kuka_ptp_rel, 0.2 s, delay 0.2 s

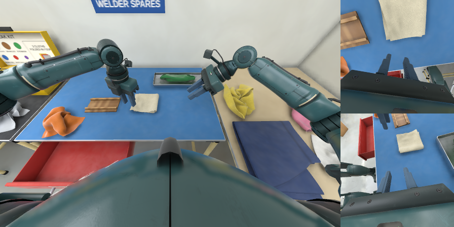R joints 61 45 -56 101 102 -71 -42, 469 -87 958, 1 71 -71, 100 -1 0, 34. L joints 82 43 -81 103 85 -95 36, 457 181 917, 0 1 -100, -40 -92 -1, 34. Torso joints 357. Base. Head 0 52. Camera 105 0 1278, 62 0 -78, 0 -100 0

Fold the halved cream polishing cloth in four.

R: PTP_REL {A1 0.06, A2 0.02, A3 0.05, A4 0.00, A5 0.07, A6 -0.07, A7 0.02}
L: PTP_REL {A1 -0.12, A2 -7.53, A3 -1.17, A4 -9.45, A5 -1.27, A6 0.47, A7 3.48}
